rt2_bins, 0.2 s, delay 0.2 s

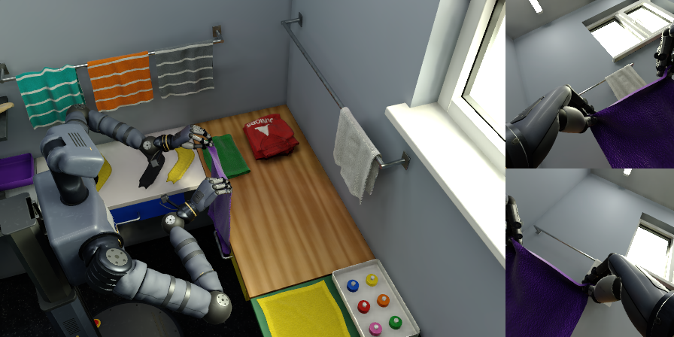R 511 -9 1111, 91 19 -37, 37 7 93, 0, tips 14 40 124, 22 51 126, 5 50 127, -13 47 122, -28 49 109. L 539 192 1111, 82 -43 -37, -33 18 -93, 0, tips 15 -40 125, 21 -53 126, 2 -50 125, -12 -47 122, -28 -49 109. Base. Camera 91 -1083 2397, 30 62 -73, 90 -45 -1

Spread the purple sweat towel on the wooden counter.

0 128 128 116 128 128 128 255 128 128 128 128 128 128 128 128 128 128 128 128 128 128 128 128 128 115 128 128 128 255 128 128 128 128 128 128 128 128 128 128 128 128 128 128 128 128 128 128
